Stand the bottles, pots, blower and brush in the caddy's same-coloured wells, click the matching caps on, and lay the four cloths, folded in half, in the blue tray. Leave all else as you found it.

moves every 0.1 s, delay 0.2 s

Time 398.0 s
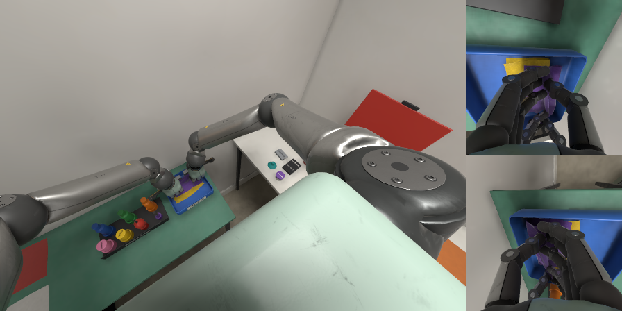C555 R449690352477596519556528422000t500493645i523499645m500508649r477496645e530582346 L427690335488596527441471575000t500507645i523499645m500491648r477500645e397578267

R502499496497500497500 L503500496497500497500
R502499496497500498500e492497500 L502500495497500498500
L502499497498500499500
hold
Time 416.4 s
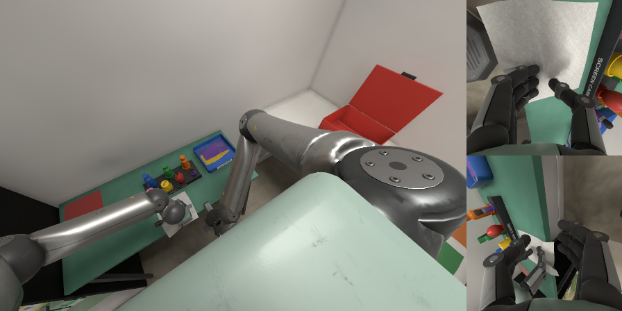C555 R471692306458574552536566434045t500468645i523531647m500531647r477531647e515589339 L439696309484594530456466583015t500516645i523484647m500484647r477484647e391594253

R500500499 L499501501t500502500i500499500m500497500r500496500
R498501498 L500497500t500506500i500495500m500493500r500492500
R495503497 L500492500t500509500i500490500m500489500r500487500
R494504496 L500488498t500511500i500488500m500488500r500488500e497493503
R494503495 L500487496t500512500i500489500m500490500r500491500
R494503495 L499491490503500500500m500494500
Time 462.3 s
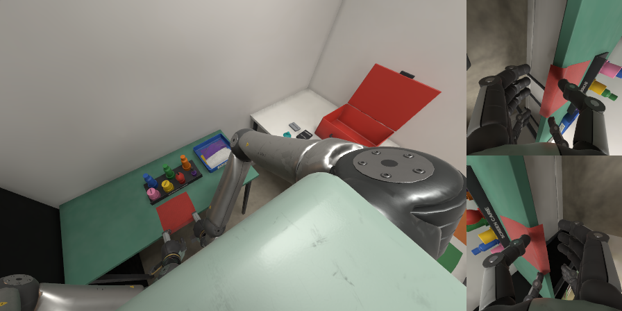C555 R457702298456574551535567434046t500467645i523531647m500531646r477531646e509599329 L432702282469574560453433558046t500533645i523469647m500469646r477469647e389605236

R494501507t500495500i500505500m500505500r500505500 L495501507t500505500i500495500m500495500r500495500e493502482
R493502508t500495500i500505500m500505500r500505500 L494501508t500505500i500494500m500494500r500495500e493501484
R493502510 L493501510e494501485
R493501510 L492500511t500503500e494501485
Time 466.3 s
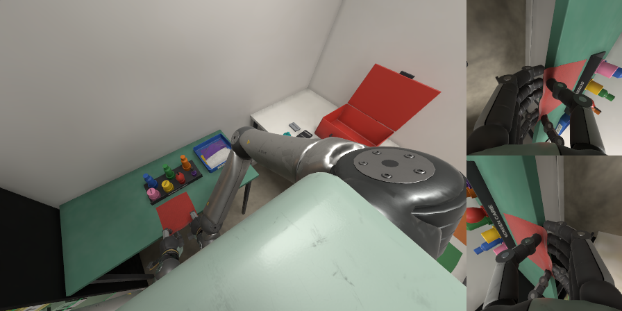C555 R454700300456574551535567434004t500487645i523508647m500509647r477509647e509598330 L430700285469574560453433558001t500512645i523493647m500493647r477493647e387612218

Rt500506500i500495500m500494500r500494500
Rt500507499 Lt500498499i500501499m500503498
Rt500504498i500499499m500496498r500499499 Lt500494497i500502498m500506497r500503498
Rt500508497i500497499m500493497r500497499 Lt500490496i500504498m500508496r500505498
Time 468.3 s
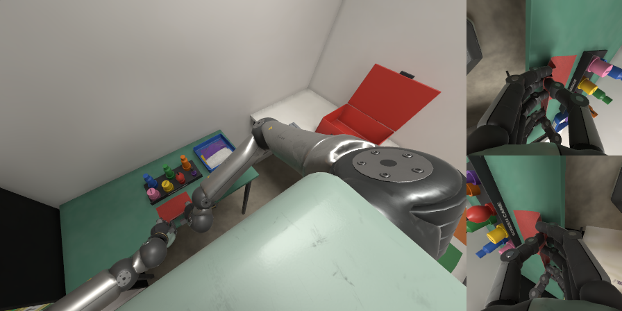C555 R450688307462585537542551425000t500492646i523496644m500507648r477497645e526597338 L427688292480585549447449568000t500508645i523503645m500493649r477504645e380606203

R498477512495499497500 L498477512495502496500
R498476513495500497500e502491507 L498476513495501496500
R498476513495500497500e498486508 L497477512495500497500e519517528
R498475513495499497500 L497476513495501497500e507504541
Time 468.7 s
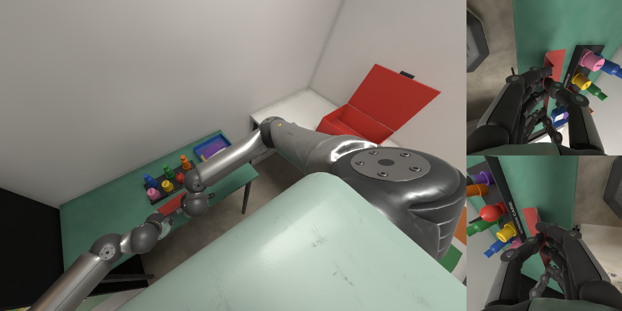C555 R449680312466589529545543422000t500492646i523496644m500507648r477497645e531597339 L426679297486589543446457572000t500508645i523503645m500493649r477504645e387613200

R499476513495499497500 L498476514495501497500e491487549
R499477513495499497500 L500477514495501497500e475466553
R502477514495499498500e503480510 L502477515495501497500e470451554
R507477516496499498500e506472513 L505477516495501497500e477450551
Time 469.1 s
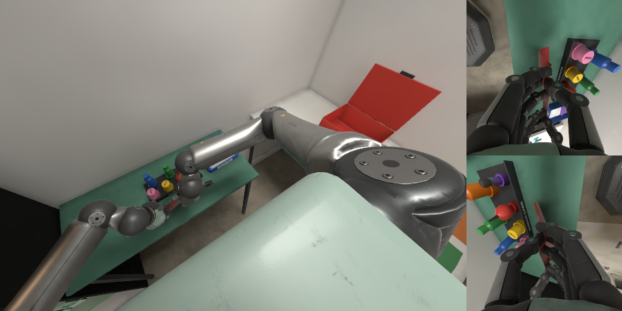C555 R448669317470593522548535419000t500492646i523496644m500507648r477497645e530590343 L425669302491592538444464575000t500508645i523503645m500493649r477504645e389614214

R511478519497500498500e510469514 L510477518496500498500e488456547
R515480519498500498500e513469513 L514479518497500499500e497464542
R516482517e516475510 L516482518498501499500e502471536
R515484516499500499500e518483507 L515484516498501499500e505475532
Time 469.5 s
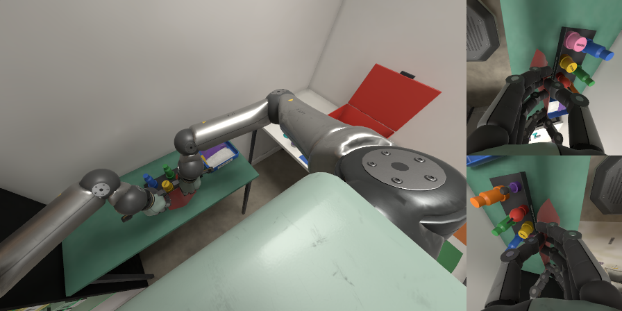C555 R452660325473595517549529418000t500492646i523496644m500507648r477497645e533579348 L428660309494595532443471577000t500508645i523503645m500492649r477504645e380595235

R513487514498500499500 L513487514498500499500e505478526
R510489512 L511489512e504479521
R507492507499499499500 L507492508499500499500e503485514
R505494505 L505494504e502489509
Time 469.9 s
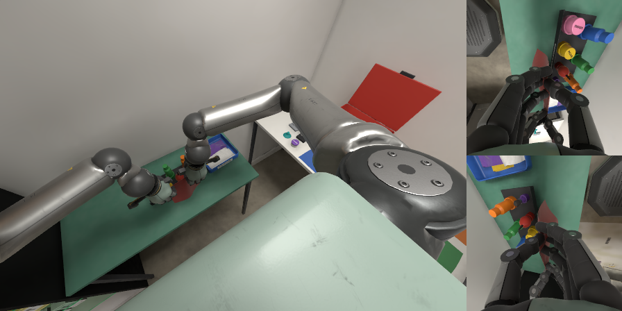C555 R457654331474595515550527418000t500492646i523496644m500507648r477497645e540571351 L434654316496595530444473578000t500508645i523503645m500492649r477504645e381583249

R502496502 L502496501e500492505
Le500498501
L500499499
hold
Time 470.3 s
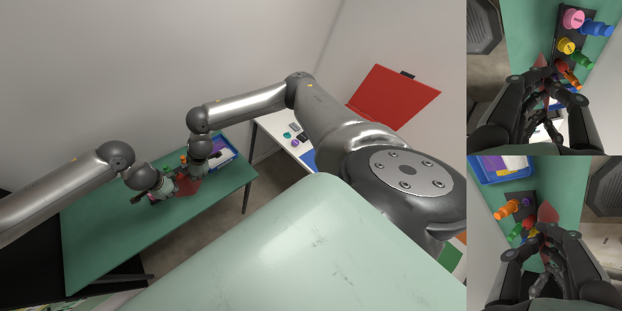C555 R459652334474596514551525418000t500492646i523496644m500507648r477497645e544569352 L436652318497596529443474578000t500508645i523503645m500492649r477504645e382578253

hold
hold
hold
L500499498
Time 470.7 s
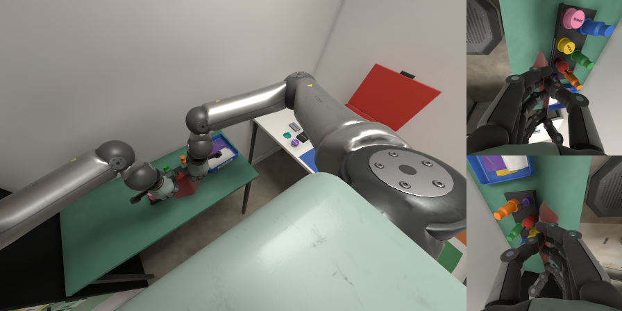C555 R459652334474596514551525418000t500492646i523496644m500507648r477497645e544569352 L436652318497596529443475578000t500508645i523503645m500492649r477504645e382578253

hold
hold
hold
hold
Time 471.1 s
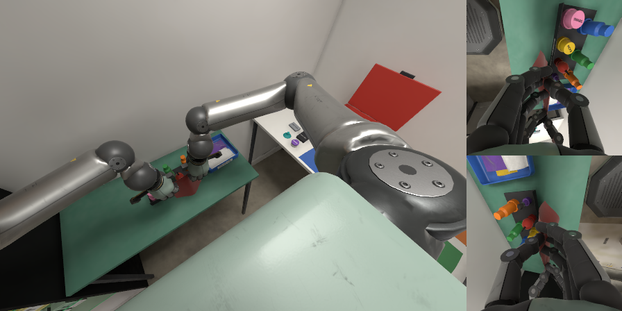C555 R459652334474596514551525418000t500492646i523496644m500507648r477497645e544569352 L436652318497596529443475578000t500508645i523503645m500492649r477504645e382578253

B501498500
B504491500
L500500499 B510479500
B515468500
B519458500
B523451500
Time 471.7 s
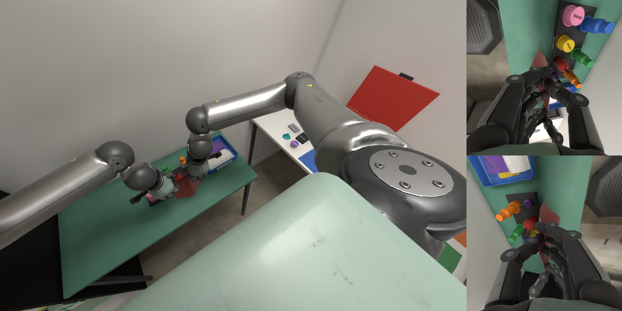C555 R460652335475596514551526418000t500492646i523496644m500507648r477497645e545569355 L436652319497596529443474578000t500508645i523503645m500492649r477504645e384578256

B526446501
B527443501
B526444501
B526445500
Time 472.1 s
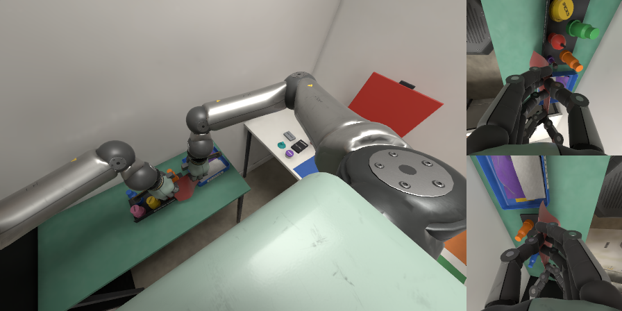C555 R459652334474596514551525418000t500492646i523496644m500507648r477497645e544569352 L436652318497596529444475578000t500508645i523503645m500492649r477504645e382578253

B523450500
B520457500
B516467501
L498498496 B511477500
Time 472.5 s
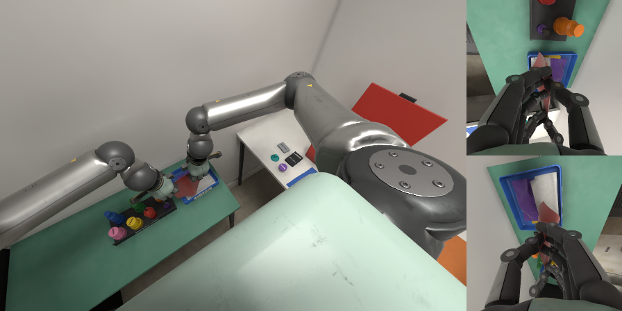C555 R459652334474596514551525418000t500492646i523496644m500507648r477497645e543569351 L436652318497596529443475578000t500508645i523503645m500492649r477504645e382578252

B505488500
hold
hold
hold
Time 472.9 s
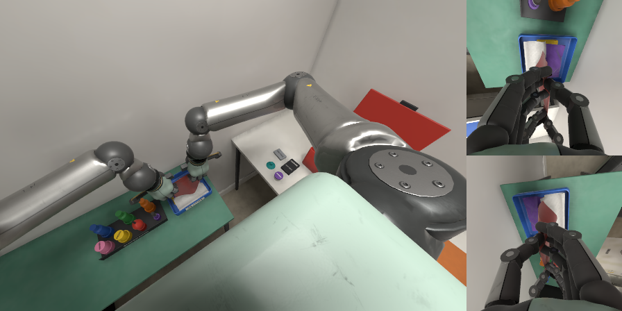C555 R459652333474596513551525418000t500492646i523496644m500507648r477497645e542569350 L435652317497596528443475579000t500508645i523503645m500492649r477504645e381578251

hold
hold
hold
hold
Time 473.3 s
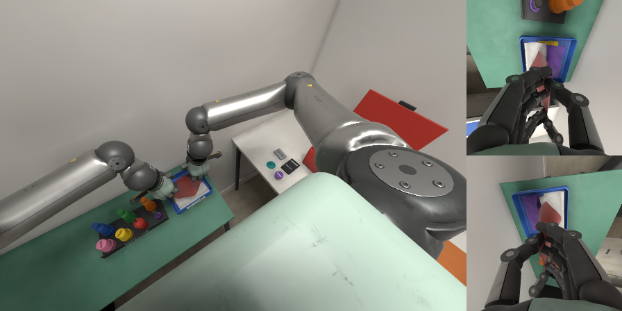C555 R459652334474596514551526418000t500492646i523496644m500507648r477497645e544569352 L436652319497596529443474578000t500508645i523503645m500492649r477504645e382578254

hold
hold
hold
hold
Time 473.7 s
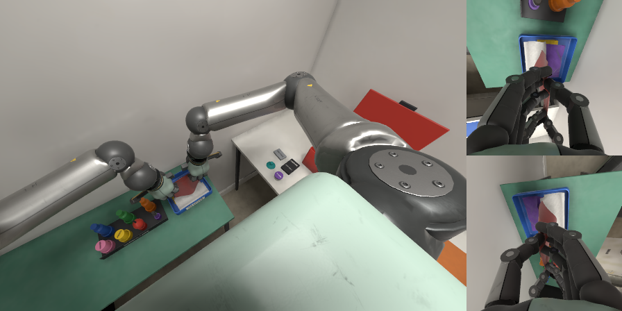C555 R459652334474596514551525418000t500492646i523496644m500507648r477497645e544569351 L436652318497596529443475578000t500508645i523503645m500492649r477504645e382578253

hold
hold
hold
hold
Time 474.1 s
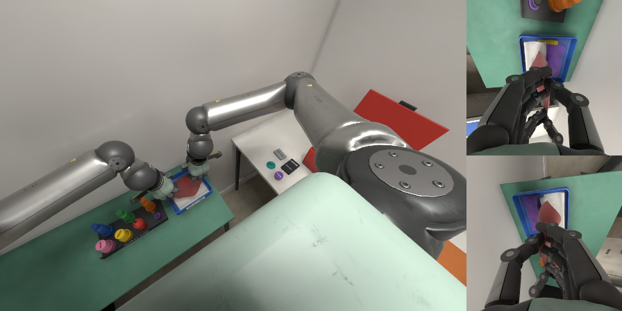C555 R459652334474596514551525418000t500492646i523496644m500507648r477497645e544569352 L436652318497596529443475578000t500508645i523503645m500492649r477504645e382578253

hold
hold
hold
hold
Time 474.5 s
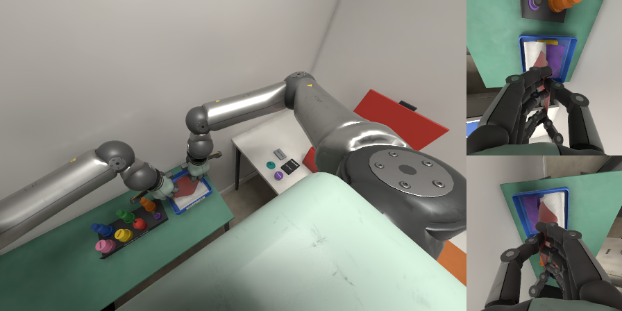C555 R459652334474596514551525418000t500492646i523496644m500507648r477497645e544569352 L436652318497596529443475578000t500508645i523503645m500492649r477504645e382578253

hold
hold
R498498502 L498498502
R495497505500500499500 L495497505e499491503
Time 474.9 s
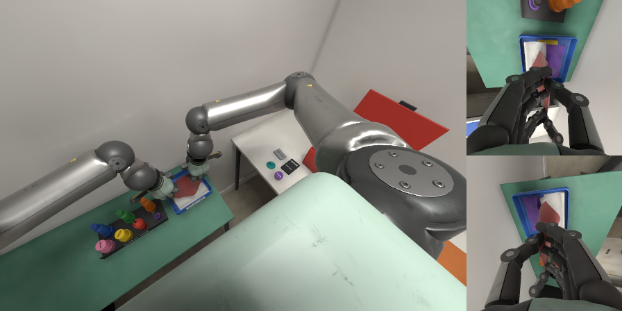C555 R459652334474596514551525418000t500492646i523496644m500507648r477497645e544569352 L436652318497596529443475578000t500508645i523503645m500492649r477504645e382578253

R492497509 L493497508499500500500e498483506
R491496510500500499500 L491497510e499479508
R491496511499499499500 L491496512499500500500e500481508
R491496511e490490501 L491495511499500500500e500481507
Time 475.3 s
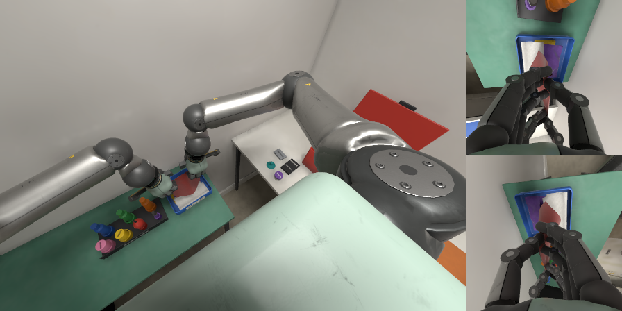C555 R458651336475596514551525418000t500492646i523496644m500507648r477497645e542568352 L434651320497596529443475578000t500508645i523503645m500492649r477504645e381574254

R491495511500500499500e488485502 L491495511499500500500e501480507
R490495510500500499500e487488501 L491495510499500500500e502481507
R490496510500500499500 L491496510499500500500e502482507
R491496511500500499500 L490496511499500500500e503488506
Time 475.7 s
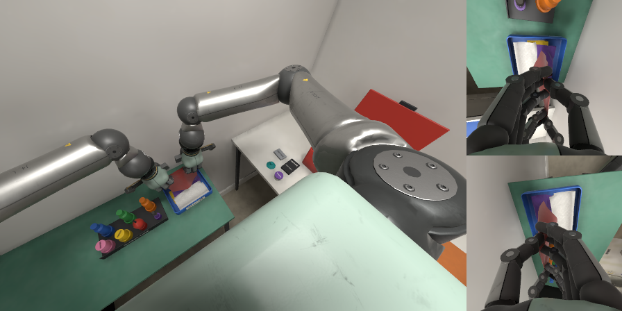C555 R453650342477596513552523418000t500492646i523496644m500507649r477497645e538564352 L430650326496596526443476579000t500508645i523503645m500492649r477504645e381565257

R491495511500499499500 L491495511499500500500e503493505
R491496511500499499500 L492496510499499500500
R492497509500500499500 L492497509499499500500
R492497508500500499500 L492497509499500500500
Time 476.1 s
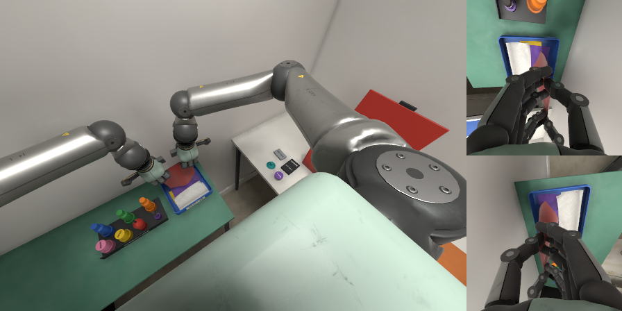C555 R449648347478597512553522418000t500492646i523496644m500507649r477497645e534562352 L426648331496597525443478579000t500508645i523503645m500492649r477504645e382560260

R494499507499500499500 L494499506499500499500
R495500505499500499500 L495500505499500499500
R496500505 L496501505
R496500505 L496500505
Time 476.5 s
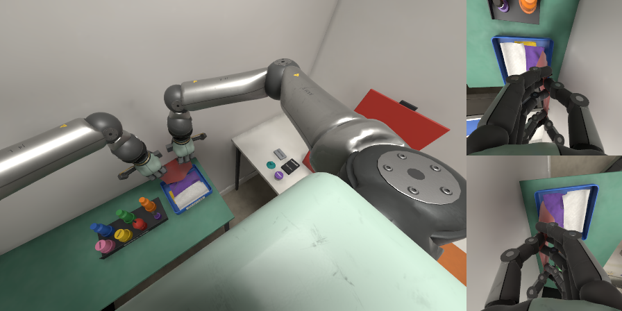C555 R445648351480597511554520418000t500492646i523496644m500507649r477497645e531561352 L422647335497597523443480579000t500508645i523503645m500492649r477504645e383558261

R496500505499500499500 L496501505499500500500
R496501505 L496501505499500499500
R496503504 L496503504
R498504502499500500500 L497504502499500499500
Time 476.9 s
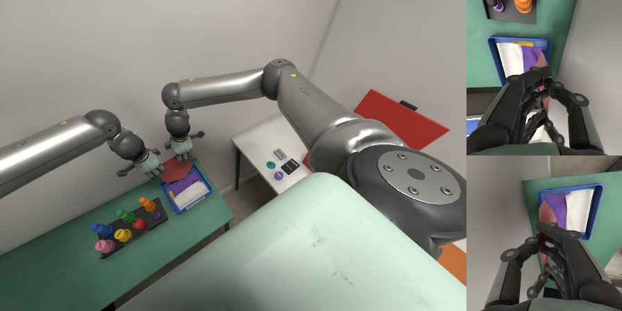C555 R444648353481598510554520418000t500492646i523496644m500507649r477497645e528561351 L421648338497598522443481580000t500508645i523503645m500492649r477504645e385559262

R500505500 L499505500
R501506498499500499500 L501506498
R502506497 L503506496
R503506496 L503506495
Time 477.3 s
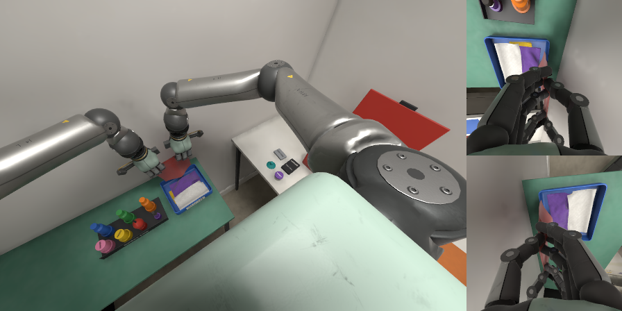C555 R442650355481598509554517418000t500492646i523496644m500507649r477497645e527562351 L419650339499598520442483580000t500508645i523503645m500492649r477504645e386559263

R503506495 L503506495499500500500
R504505494499500500500 L503505494
R505504494 L504504493499501499500
R505504493499500499500 L505504492
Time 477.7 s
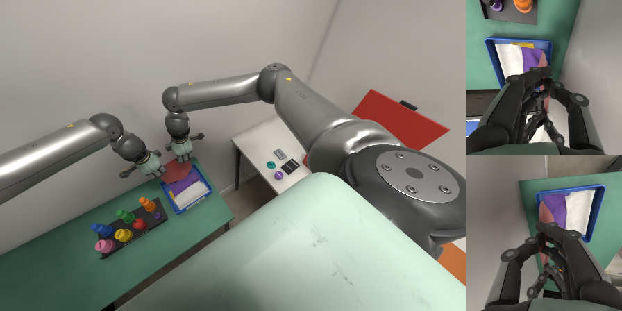C555 R443653354482598508554516418000t500492646i523496644m500507649r477497645e527563351 L420653338499598519443484580000t500508645i523503645m500492649r477504645e386561263

R505503492 L506503492
R506502491 L505502492499500499500
R507501491499500499500 L505501491
R506502491 L506501491
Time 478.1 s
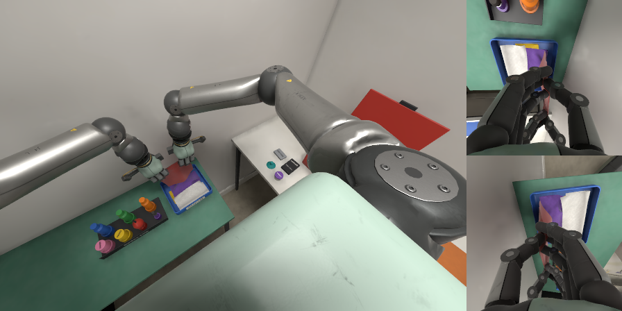C555 R445655351483598506555515417000t500492646i523496644m500507649r477497645e527564350 L422655335500598518443485581000t500508645i523503645m500492649r477504645e385563262

R506502491 L506502491499500500500
R506503491499499499500 L506503490
R506503491 L507503491499500499500
R507504491498500499500 L507504491498499499500
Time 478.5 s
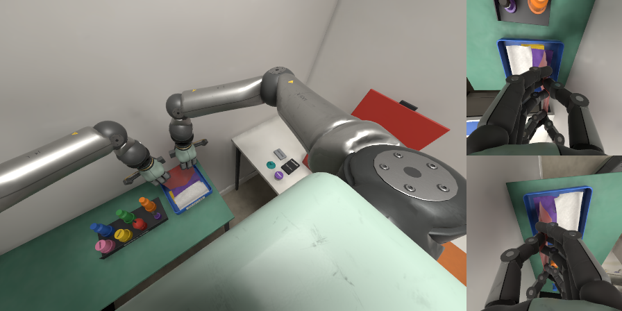C555 R448656348484599506555513417000t500492646i523496644m500507649r477497645e529565351 L424656332501599517443487581000t500508645i523503645m500492649r477504645e385564262

R507504491498500499500 L507504490
R507504491499499499500 L507505490499500499500
R507505491499499499500 L506506490499500498500
R507506491 L507506491
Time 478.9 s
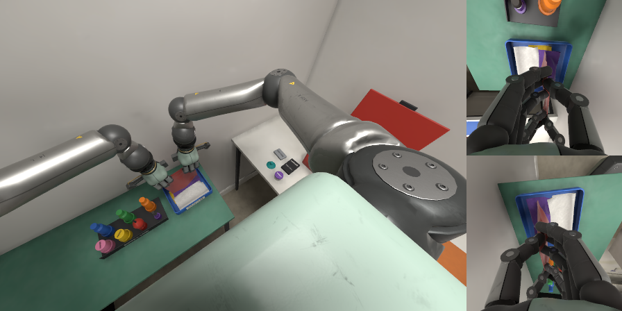C555 R450658344486599503555510417000t500492646i523496644m500507649r477497645e530567351 L427658328502599515442489581000t500508645i523503645m500492649r477504645e385565261

R506507491499499499500 L507506491499500499500
R506506491498499499500 L507506491498500499500
R506506491 L506506491
R506507492499500499500 L506507492499499499500
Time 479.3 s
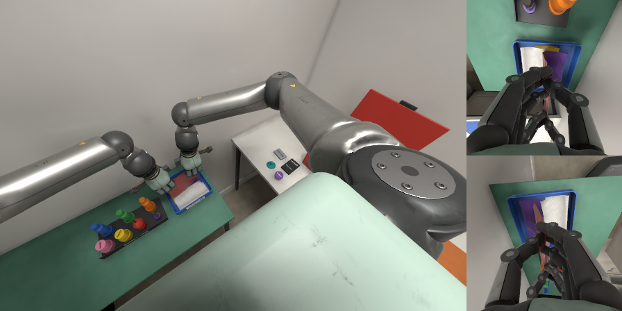C555 R453661341487599501557509418000t500492646i523496644m500507649r477497645e532569351 L430661325504599513442491581000t500508645i523503645m500492649r477504645e384567260

R506508492 L506507491499499499500
R505507492499499499500 L506507491499500499500
R505507493 L505508492
R505508493499500500500 L505508492499500500500
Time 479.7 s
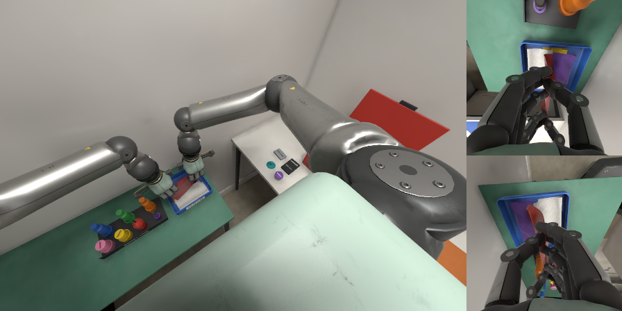C555 R455665337488599499557506418000t500492646i523496644m500507649r477497645e532571350 L433664321505599511441494581000t500508645i523503645m500492649r477504645e385570260

R506509493499500499500 L506508492499500499500
R506508493 L506508493499500499500
R505508492499500499500 L505509492
R505508492 L505508492499500499500
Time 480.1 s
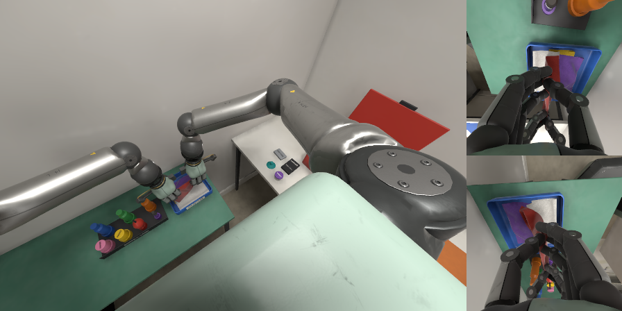C555 R458668335489599497558504419000t500492646i523496644m500507649r477497645e533573350 L435668318506599510441496581000t500508645i523503645m500492649r477504645e385572259

R506508492499499500500 L505508492
R506508493499499499500 L505508493499500499500
R505508493499500499500 L506508492
R504508493499500500500e499502499 L505508492499500500500
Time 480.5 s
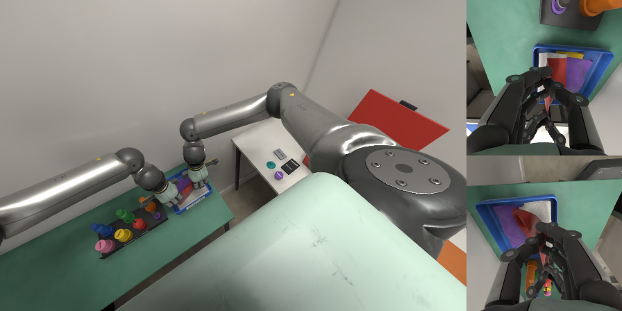C555 R460672332490599496559503419000t500492646i523496644m500507649r477497645e534575349 L437672315507599508441498581000t500508645i523503645m500492649r477504645e386575259

R504507494499500500500 L504507493
R504505495 L504505495499500499500
hold
R501500498
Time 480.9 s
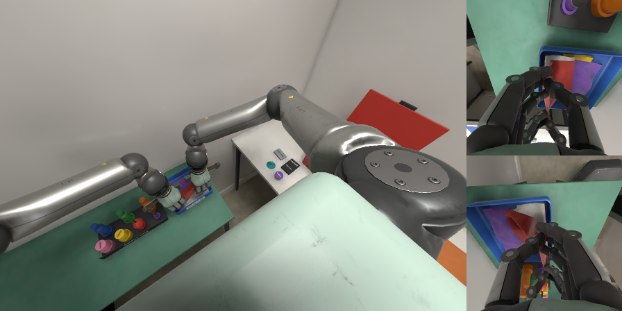C555 R462676329491599494559501419000t500492646i523496644m500508649r477497645e534577349 L439676313508599507441499581000t500508645i523503645m500492649r477504645e386578258

hold
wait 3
R503500497 L502500497
R505500494 L504501495
R506500493 L505501493
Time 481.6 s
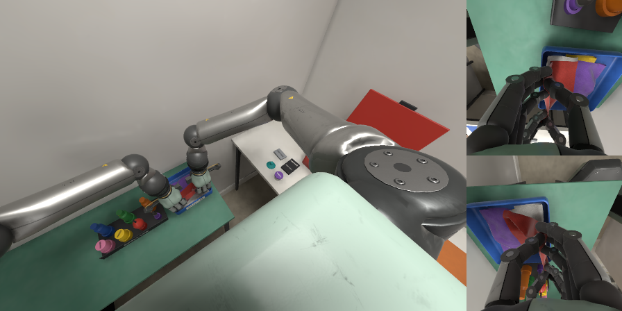C555 R462677329491599494559501419000t500492646i523496644m500508649r477497645e534577349 L440677312509599506441500581000t500508645i523503645m500492649r477504645e386578258

R506500494 L505500493
R505501493 L505500494
R505501493 L506501494500501500500
R505500494500501499500 L505501494
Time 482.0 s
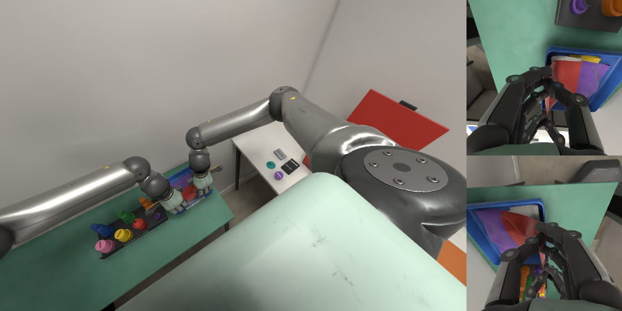C555 R464677326491599494559501419000t500492646i523496644m500508649r477497645e536578349 L441677310509599506441500581000t500508645i523503645m500492649r477504645e386579258

R505500495 L504500494
R503500496
L501500498
hold
